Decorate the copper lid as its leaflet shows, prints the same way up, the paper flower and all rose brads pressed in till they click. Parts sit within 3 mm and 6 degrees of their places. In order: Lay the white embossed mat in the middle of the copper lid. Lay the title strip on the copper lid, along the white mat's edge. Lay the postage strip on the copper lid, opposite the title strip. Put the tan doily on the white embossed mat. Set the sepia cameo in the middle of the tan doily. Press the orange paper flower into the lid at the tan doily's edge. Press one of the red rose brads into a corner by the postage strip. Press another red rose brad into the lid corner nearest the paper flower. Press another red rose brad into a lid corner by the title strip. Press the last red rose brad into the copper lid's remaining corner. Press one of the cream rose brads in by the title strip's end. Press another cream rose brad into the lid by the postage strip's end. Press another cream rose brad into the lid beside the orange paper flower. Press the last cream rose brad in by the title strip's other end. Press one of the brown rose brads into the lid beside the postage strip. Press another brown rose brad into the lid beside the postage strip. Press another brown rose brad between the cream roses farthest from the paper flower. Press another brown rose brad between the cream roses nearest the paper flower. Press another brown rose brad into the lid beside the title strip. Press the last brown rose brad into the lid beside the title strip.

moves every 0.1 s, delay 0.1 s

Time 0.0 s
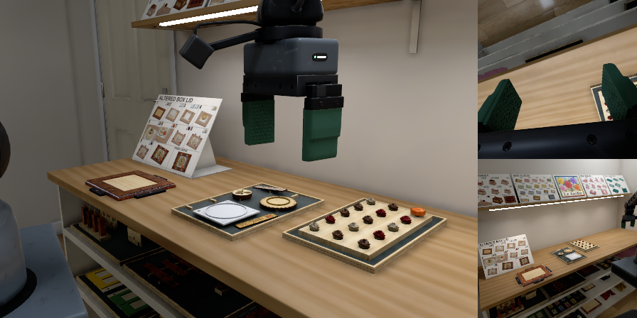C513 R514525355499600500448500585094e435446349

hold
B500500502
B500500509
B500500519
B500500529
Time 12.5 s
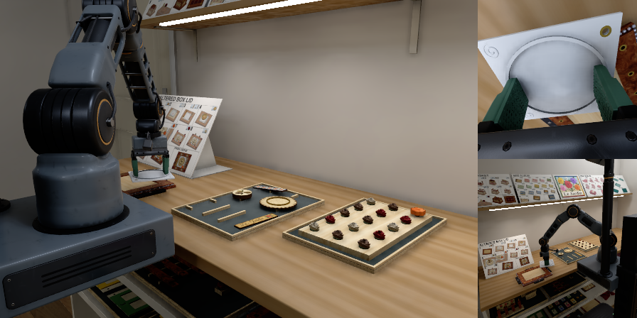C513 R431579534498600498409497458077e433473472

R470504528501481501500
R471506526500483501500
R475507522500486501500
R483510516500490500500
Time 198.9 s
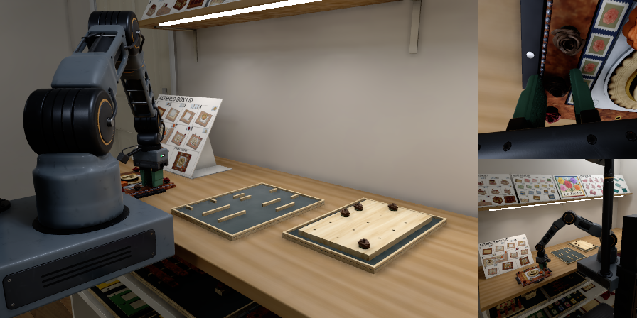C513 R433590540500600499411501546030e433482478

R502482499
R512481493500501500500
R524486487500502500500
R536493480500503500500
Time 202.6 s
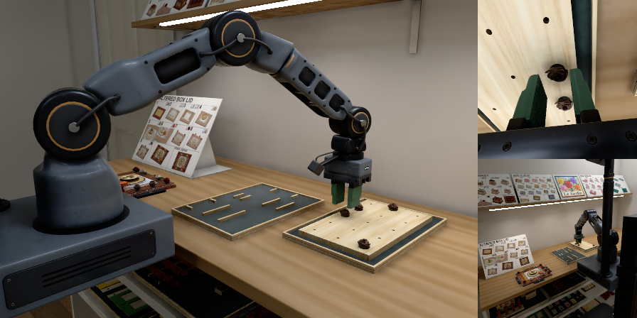C513 R563585470499600500432500573030e498491440

R500511500
hold
R500502500
R500500500500500500484
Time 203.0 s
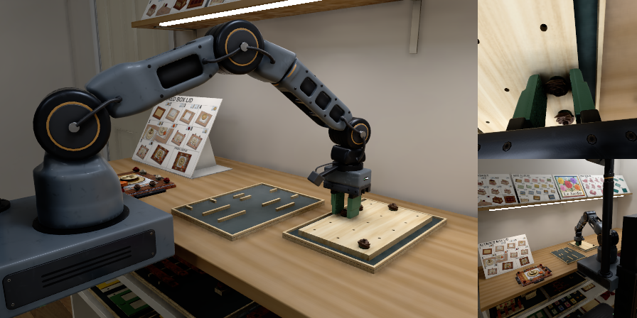C513 R563589470499600500432500573030e499493440

hold
hold
hold
hold
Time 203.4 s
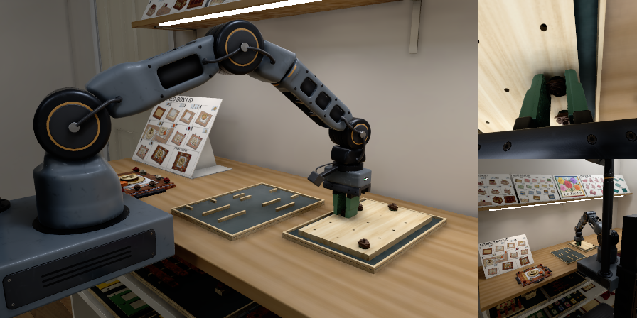C513 R563589470499600500432500573018e499493440

hold
R500498500
R500489500500500500496
R498480501
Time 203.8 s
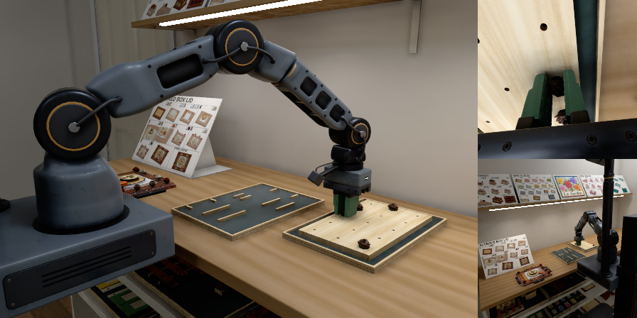C513 R563586470500600500432500573017e498492440

R488479508
R477485517
R467492525
R460497529
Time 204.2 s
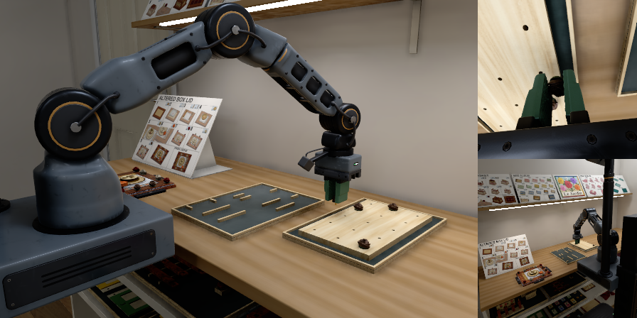C513 R555581476500600500432500573017e492484443

R457499531
R456500532
R456500532
R456500532
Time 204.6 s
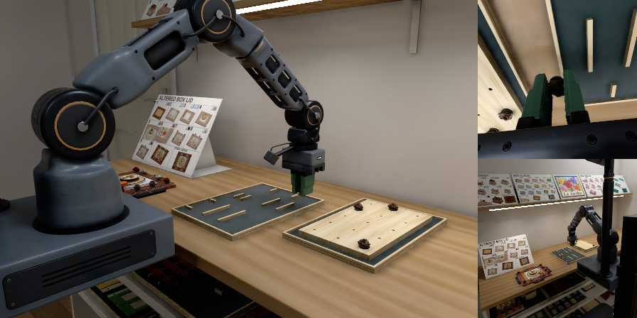C513 R536580489500600500432500573017e483477449

R456500532
R456499532
R456500532
R456500532
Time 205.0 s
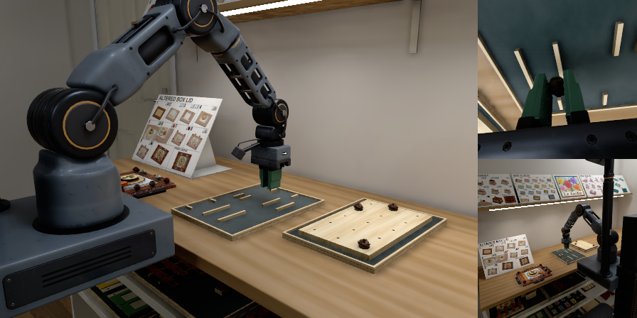C513 R516580503500600499432500574017e474474456

R457500531
R457499532
R456500532
R456500532
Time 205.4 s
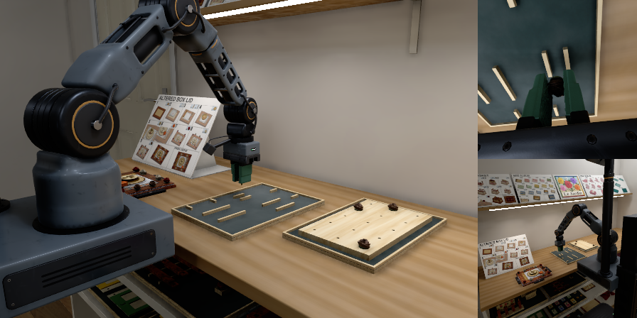C513 R497580516500600499432501574017e464473463

R457500531
R457500532
R456500532
R456500532
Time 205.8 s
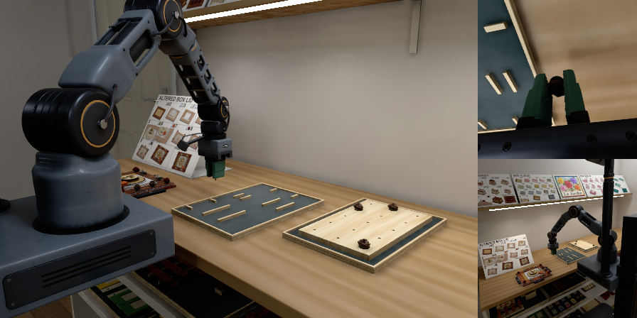C513 R476580531500600499432501574017e455476469

R457500531
R457500532
R457500532
R456500532
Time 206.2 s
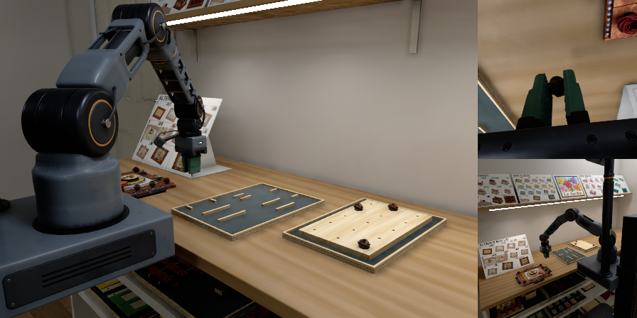C513 R459580543500600499432501573017e446481476

R456501531
R457502531
R457502532
R458502531
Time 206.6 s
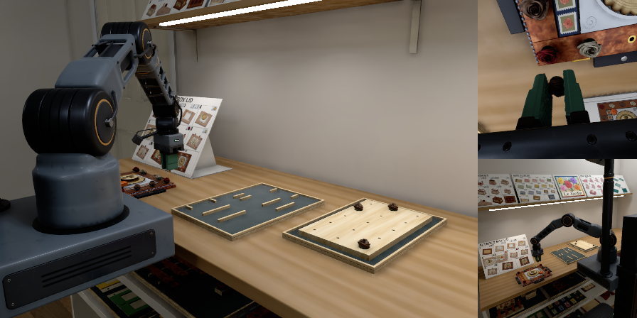C513 R438581559500600499432501574017e436491482

R462504527
R469506522
R481509515
R490511508
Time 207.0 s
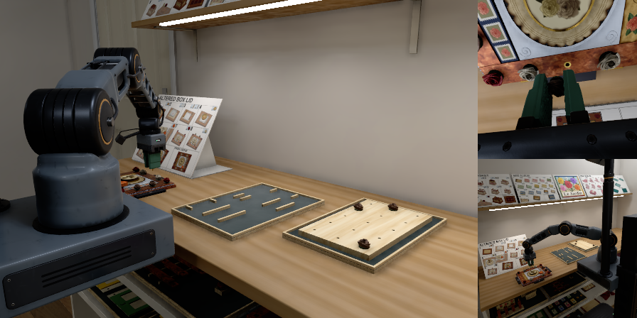C513 R427584567500600499432501573017e430504487

R496507503
R499502501
hold
hold
R501504500
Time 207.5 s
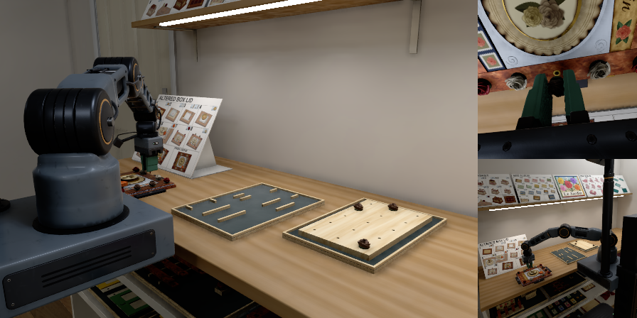C513 R426585567500600499432501573017e429506488

R501508500
R501508500
R500506500
R500507500
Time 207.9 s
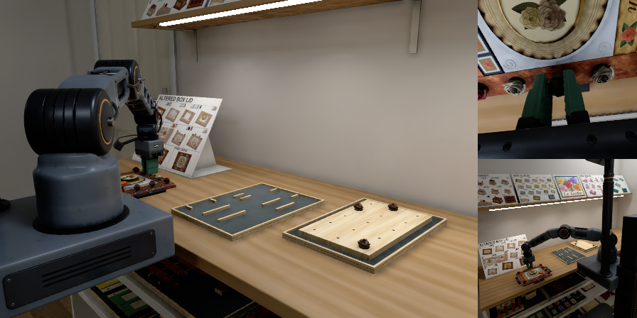C513 R426588567500600499432501573017e429508488

R500509500
R500507500
hold
hold
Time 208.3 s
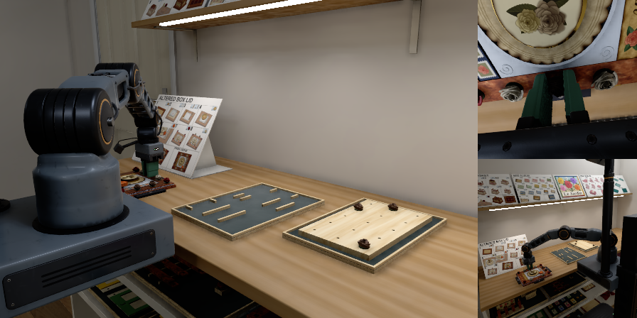C513 R426590567500600500432500573017e429510488

R500504499499500500490
hold
hold
R500504499500500500500
hold
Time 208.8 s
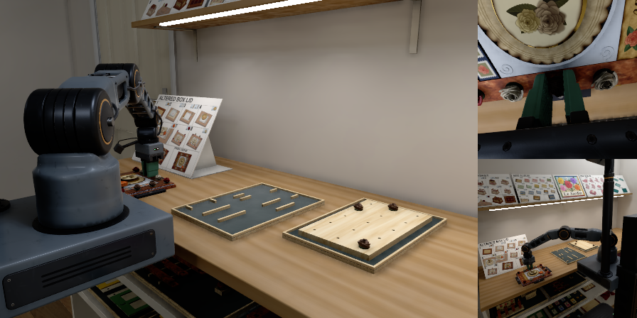C513 R426590567500600499432501573015e429510488

R500504499500500500493
hold
hold
hold
